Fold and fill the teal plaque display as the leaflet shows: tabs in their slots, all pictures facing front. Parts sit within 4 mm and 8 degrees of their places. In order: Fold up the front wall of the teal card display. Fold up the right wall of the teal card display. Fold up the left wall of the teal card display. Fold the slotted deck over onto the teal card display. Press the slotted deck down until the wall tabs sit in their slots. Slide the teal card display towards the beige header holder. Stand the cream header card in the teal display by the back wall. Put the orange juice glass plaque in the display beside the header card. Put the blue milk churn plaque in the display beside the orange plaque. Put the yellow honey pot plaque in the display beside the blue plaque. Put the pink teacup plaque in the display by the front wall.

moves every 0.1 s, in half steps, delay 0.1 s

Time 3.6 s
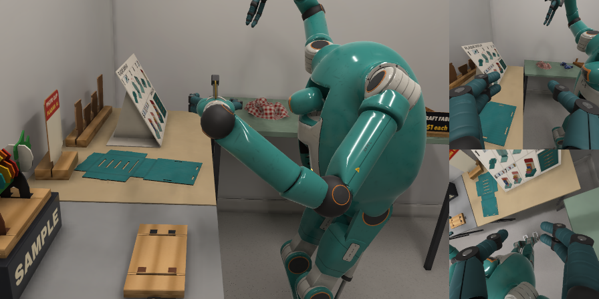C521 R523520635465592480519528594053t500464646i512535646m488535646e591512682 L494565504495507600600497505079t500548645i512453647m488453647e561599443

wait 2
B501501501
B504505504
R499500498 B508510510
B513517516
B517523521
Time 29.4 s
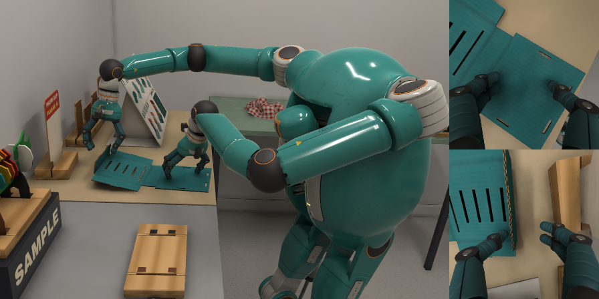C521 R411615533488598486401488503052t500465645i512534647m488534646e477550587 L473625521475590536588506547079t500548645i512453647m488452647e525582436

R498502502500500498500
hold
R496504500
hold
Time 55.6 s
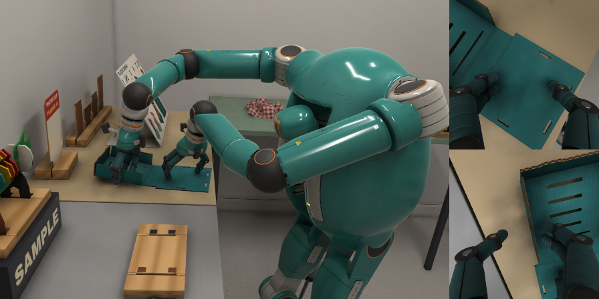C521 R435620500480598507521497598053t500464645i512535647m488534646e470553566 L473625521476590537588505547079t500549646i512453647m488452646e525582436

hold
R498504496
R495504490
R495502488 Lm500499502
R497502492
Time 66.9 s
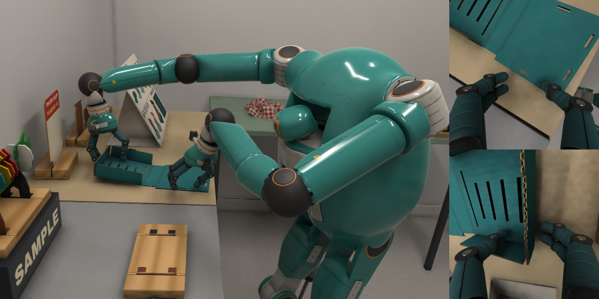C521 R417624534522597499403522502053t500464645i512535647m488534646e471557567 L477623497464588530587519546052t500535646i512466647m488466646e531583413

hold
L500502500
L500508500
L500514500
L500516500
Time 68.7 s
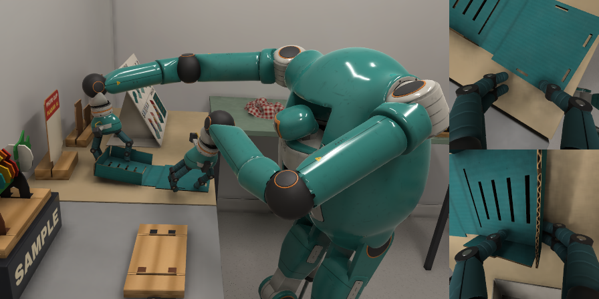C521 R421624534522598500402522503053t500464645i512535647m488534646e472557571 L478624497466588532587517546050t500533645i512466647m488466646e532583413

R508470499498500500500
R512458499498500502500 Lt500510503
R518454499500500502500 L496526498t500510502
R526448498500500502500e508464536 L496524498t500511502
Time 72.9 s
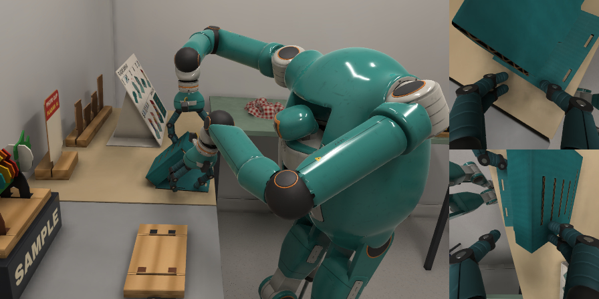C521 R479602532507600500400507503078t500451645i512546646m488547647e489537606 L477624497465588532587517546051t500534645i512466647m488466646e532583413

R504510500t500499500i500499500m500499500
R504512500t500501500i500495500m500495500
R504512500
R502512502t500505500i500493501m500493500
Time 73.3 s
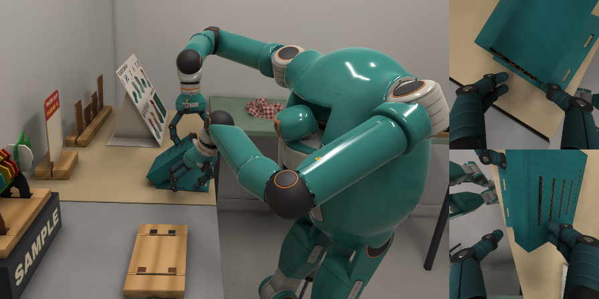C521 R481604532507600500400507503072t500456646i512544646m488545647e489537606 L477624497465588532587517546051t500534645i512466647m488466646e532583413

R500512502t500505500i500494501m500494500
R500512500i500494500m500495499e498498496
R498510500t500505500i500494500m500494500
Rt500506499i500493499m500494499
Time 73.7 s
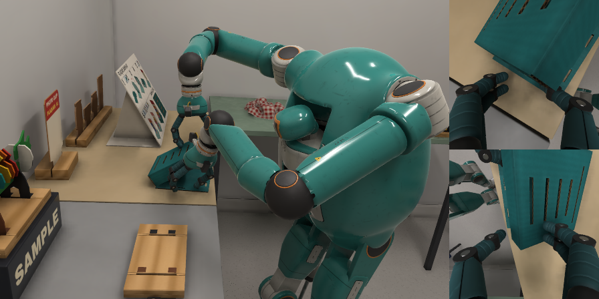C521 R481605532508600500400508503060t500461646i512538646m488539646e489538606 L477624497465588532587517546051t500534645i512466647m488466646e532583413

Rt500507499i500492500m500493500
Rt500499500i500499500m500499500
hold
hold
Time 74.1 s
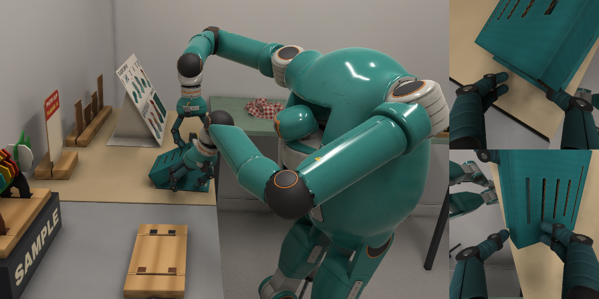C521 R481606532508600500400508503051t500466645i512534646m488534646e489537606 L477624497465588532587517546051t500534645i512466647m488466646e532583413

R500502502i500502500m500502500 L500514500
R500504504i500501501m500502501 L500506500
R500504504i500501501 L500498500t500508502
L502492500
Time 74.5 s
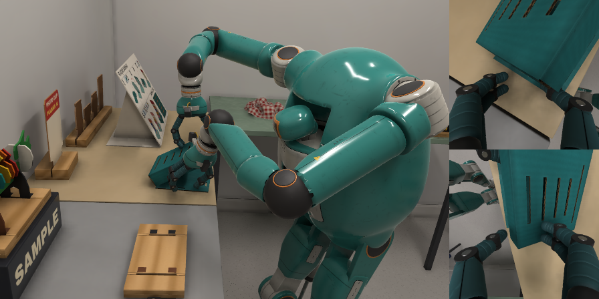C521 R481606533508600500400508503056t500463645i512536647m488536647e489537606 L477623497465588531587518547054t500537646i512466647m488466646e532583413

R502502500 L500490500
R502504500m500499500 L500488496t500497499
R504506500i500499500 L502482470498500502500t500494498
R504508500500502498500 L500476444
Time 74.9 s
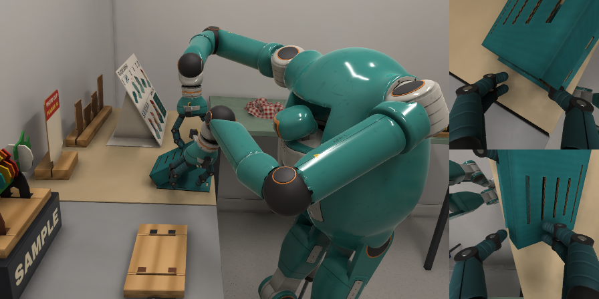C521 R482606533508600500400508503057t500463645i512537647m488537647e490537606 L477621496464588530587519546057t500541647i512466647m488466646e531582413

R506510500 L481468453498500502500t500496499
R508512499i500499499 L461464480498500500500
R510516501m500499499 L442460502
R510518501 L435460510
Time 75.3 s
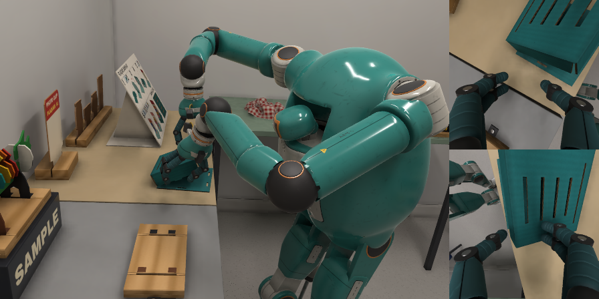C521 R483607533508600499400508504056t500463645i512536647m488536647e490538606 L472613488463588529586521546053t500536646i512466647m488466646e531576407

R510516499 L433460512
R508514499 L435464516e473472544
R508514499i500500501 L444486532e474484556
R508512499m500501501 L451508551e476492566
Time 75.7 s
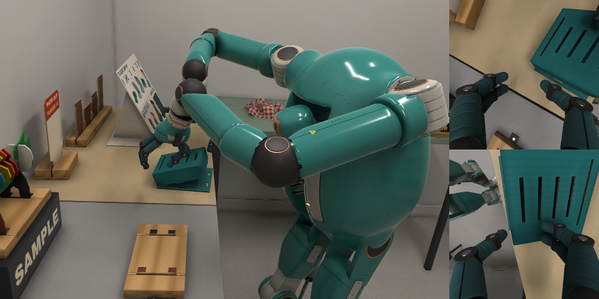C521 R485610533508600499400508504055t500463645i512535646m488535646e489539606 L457604491463588529586521546052t500536646i512466647m488466646e525568415

R506512500i500501501 L458522563e479496572
R504510500 L462524561e483498571
R504508500 L476516538
R504506500i500502501
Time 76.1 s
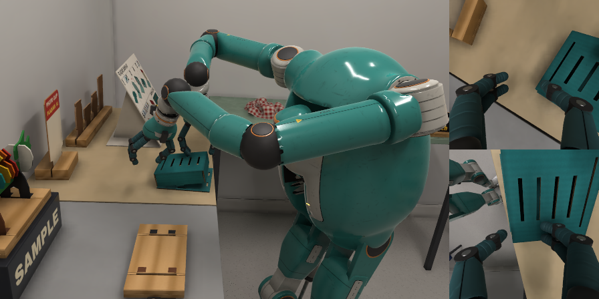C521 R486612533508600499400508504055t500463645i512534647m488536647e489540606 L449609504464589529587520546052t500536646i512466647m488466646e520567431

Ri500503501
hold
Ri500502500 L500502500
Ri500502500
hold
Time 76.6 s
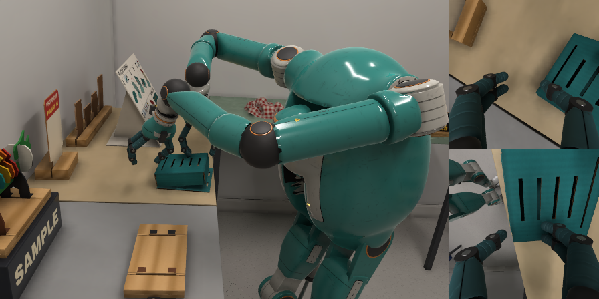C521 R487612533508600499400508504056t500463645i512535647m488536647e489540606 L448609504463588529586521546052t500536646i512466647m488466646e520567432

hold
L502510502
Ri500502500 L502518502
L502520502502500498500
L500518502
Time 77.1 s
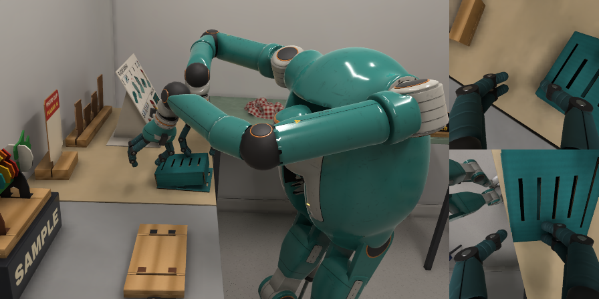C521 R487612533508600499400508504056t500463645i512536647m488536647e489540606 L449611504463588529586521546052t500536646i512466647m488466646e520568433

L500512502502500498500
hold
hold
hold
L500508500
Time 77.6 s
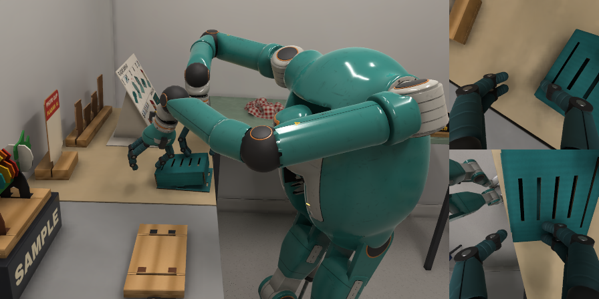C521 R487612533508600499400508504056t500463645i512537647m488536647e489540606 L449613505464588530587519546052t500536646i512466647m488466646e520569433

Ri500499500 L500514500
L500516500
L500516500
L502514498t500502501
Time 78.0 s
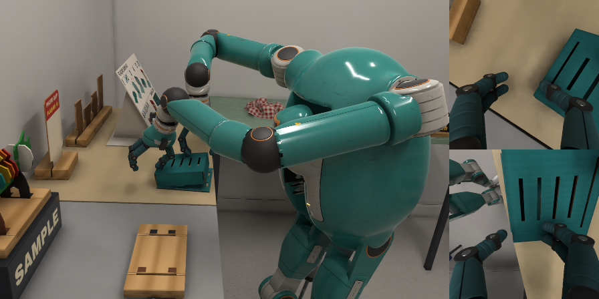C521 R487612533508600499400508504057t500463645i512537647m488536647e489540606 L449614505465588531587518546050t500534645i512466647m488466646e520570433

Ri500498500 L502514498t500503501
L502512498t500504501
L504512498498500502500t500505501
L504512498t500506502
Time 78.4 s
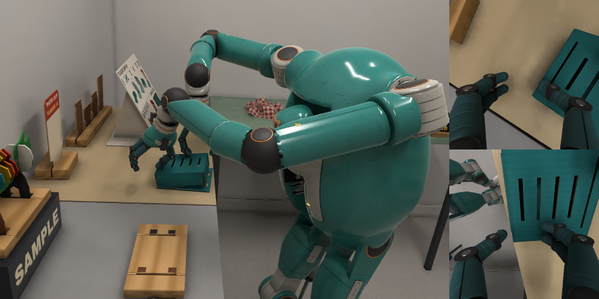C521 R487612533508600499400508504056t500463645i512536647m488536647e489540606 L450614505465588531587518546049t500532645i512466647m488466646e520570433

L506512496t500507502
L506512496t500508502
L506514496t500509502
R500500500 Lt500510502
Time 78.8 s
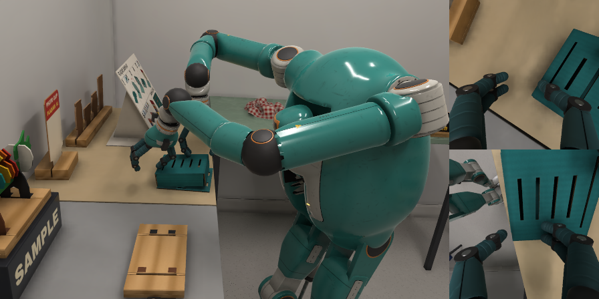C521 R487612533509600499400509504056t500463645i512535647m488536647e489540606 L450614505464588532586519547048t500531645i512466647m488466646e521570431

Lt500511502
hold
L502514498t500512501
hold
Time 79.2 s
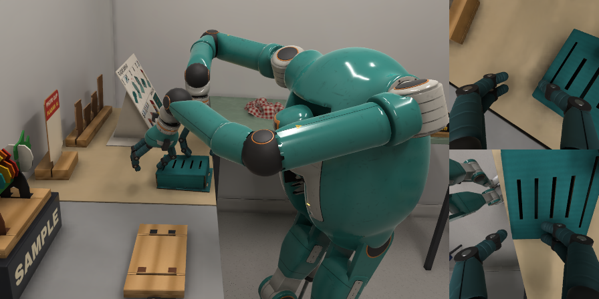C521 R487613533509600499400509504056t500463645i512535647m488536647e489540606 L450614505464588532586518547049t500532645i512466647m488466646e521570431

Lt500512501
Lt500512501
Lt500512501
hold
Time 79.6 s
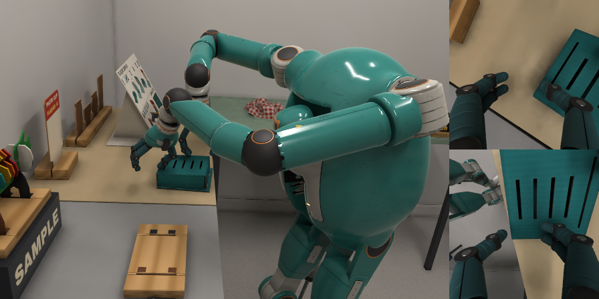C521 R487612533509600499400509504056t500463645i512535647m488536647e489540606 L450613505464588532587518547051t500534645i512466647m488466646e521570431

L504514500
hold
L502514500
Lt500511502
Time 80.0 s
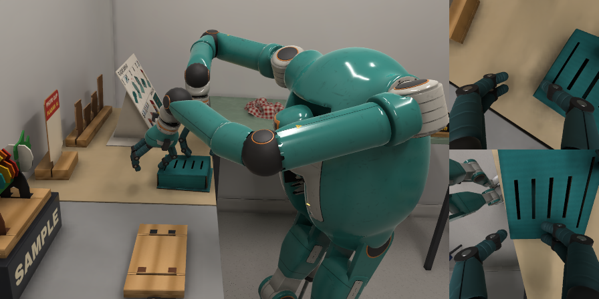C521 R487612533508600499400509504056t500463645i512535647m488536647e489540606 L451613505464588532587518546053t500536645i512466647m488466646e521570431

hold
R498502500 L502512502t500510502
R498506502
R500508502
R500508500 Lt500509501
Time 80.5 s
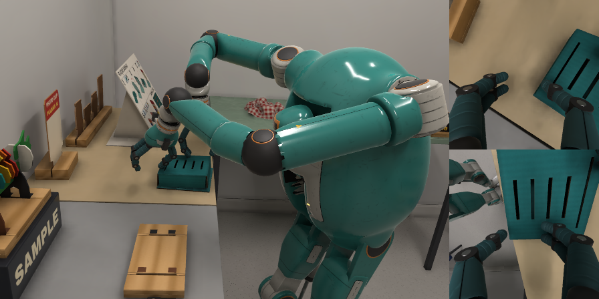C521 R487613533508600499400508504056t500463645i512535647m488536647e489540606 L451613504464588531587518546054t500537646i512466647m488466646e521570431

R500506500 Lt500508501
R498506500
R500506502i500501500
R500506502i500501500 Lt500507501
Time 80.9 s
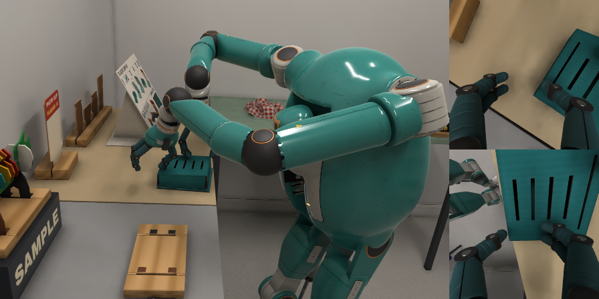C521 R487614533508600499400508504055t500463645i512535647m488535647e489541606 L451613504464588531587518546054t500537646i512466647m488466646e521570431

hold
Lt500506500
Ri500502500
Lt500506500
Rm500501500 Lt500506501
hold
R500510502i500502501 Lt500505501
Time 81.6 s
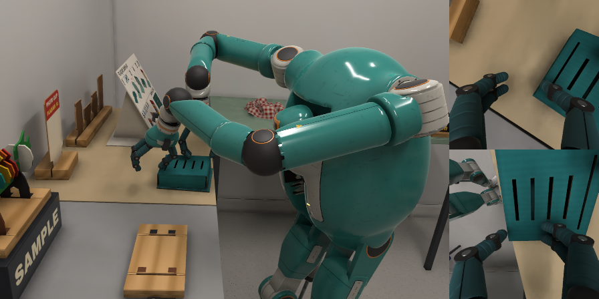C521 R487614533508600499400508503055t500463645i512535646m488535646e489541606 L451613505464588531587518546053t500536645i512466647m488466646e521570431

R500512502m500501501
Rm500502501 L500514500
hold
Lt500505502
Ri500503501m500503501
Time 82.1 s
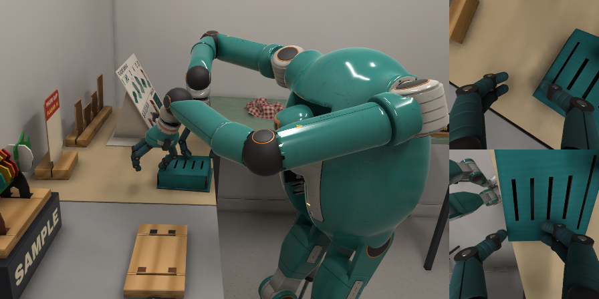C521 R487614533507600499400507504055t500463645i512535646m488535646e489541606 L451613505465588532587518546052t500535645i512466647m488466646e521570431

hold
Rm500503502
Ri500503502 L498514500
Rm500503502
Ri500504501 L498512500
Ri500504501
Rm500504501
R500516502
R500518502
hold
Ri500505501 L498514500t500506500
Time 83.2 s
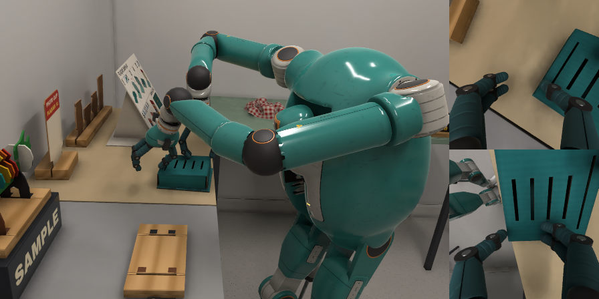C521 R487614533506600499400506504055t500463645i512535647m488535647e489541606 L451613505464588531587518546052t500535646i512466647m488466646e521570431

Rm500505501
hold
Ri500505501
Lt500505501
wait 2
R500518502m500505502
R500522502i500505502 L498514500t500505502
R500526502i500506502m500506502
hold
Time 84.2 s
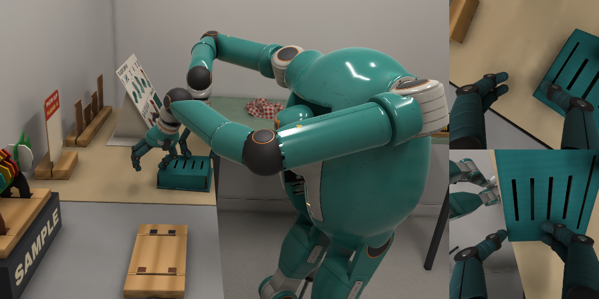C521 R487614533505600499400505504055t500463645i512535646m488535646e489541606 L451613505464588532587519546052t500535645i512466647m488466646e521570431

hold
Lt500506501
Ri500507502m500507502
hold
Lt500507501
Ri500508502m500508502
L498514500
hold
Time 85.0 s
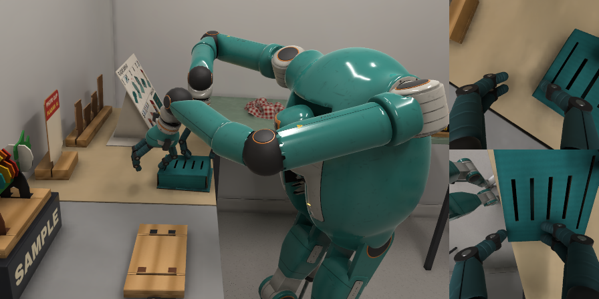C521 R487615532504600499400504504055t500463645i512535646m488535646e489541606 L451613505464588532587518546051t500534645i512466647m488466646e521570431

hold
R500518502i500508502m500508502 Lt500508501
R500510502m500509502
R500502502i500508502m500508502
R498498500
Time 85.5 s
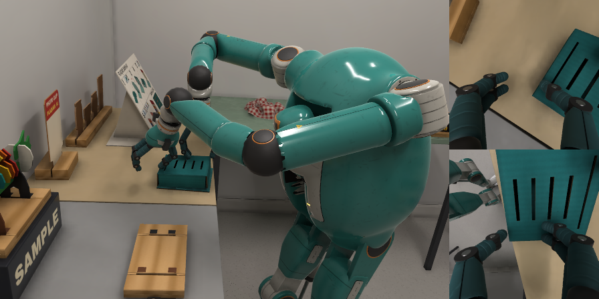C521 R487614533506600499400506504057t500463645i512537647m488537647e489541606 L451613505464588532587518546051t500535645i512466647m488466646e521570431

R496494500
R498490500i500502500m500501500 L500512500
R498490500i500495499m500495499 L500514500
R498490504498500500500i500493498m500493498
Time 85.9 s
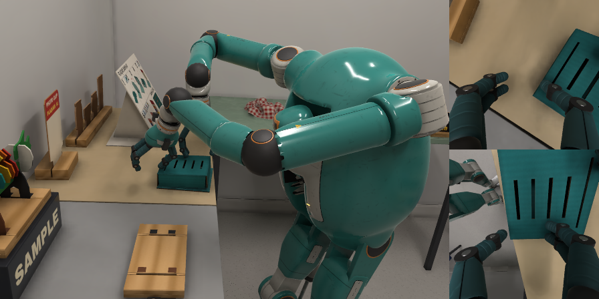C521 R487612533508600499400508504063t500463645i512543648m488542648e489540606 L451613505464588531587519546053t500536645i512466647m488466646e521570431

R493492514486500503500
R488494529472500506500 Lt500506501
R485502543466502506500
R483508551466502504500 L502516502
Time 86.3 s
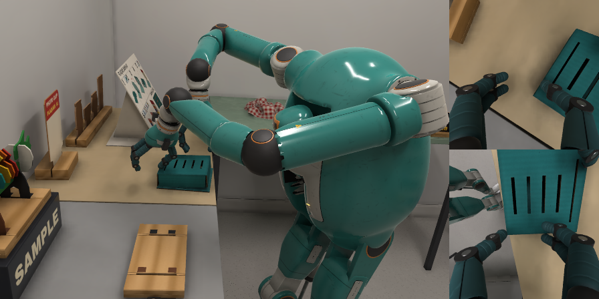C521 R485610536505599486400505503056t500463645i512536646m488536646e497535613 L451613505464588531587519546053t500536645i512466647m488466646e521570431

R481514553468500504500
R481518551470500504500 Lt500506501
R482526535476502504500
R485532515482502503500 L500516500
